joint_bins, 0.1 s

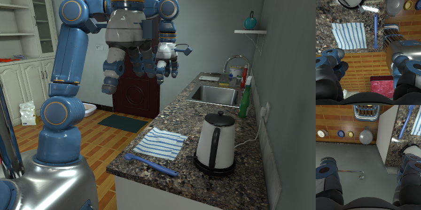R joints -36 27 15 64 -20 104 -42, 376 44 465, 0 0 -100, 0 100 0, 115, tips 0 -72 116, 15 70 117, -15 70 117. L joints 19 -4 5 91 -19 89 76, 334 378 394, -1 0 -100, 0 -100 0, 84, tips 0 54 116, 15 -52 117, -15 -52 117. Torso joints 249. Camera 571 -297 551, -34 87 -36, 93 37 2

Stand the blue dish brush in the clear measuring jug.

128 128 128 128 128 128 128 255 128 128 128 128 128 128 128 128 128 128 130 127 141 127 114 132 138 128 126 128 128 131 128 128 131 128 128
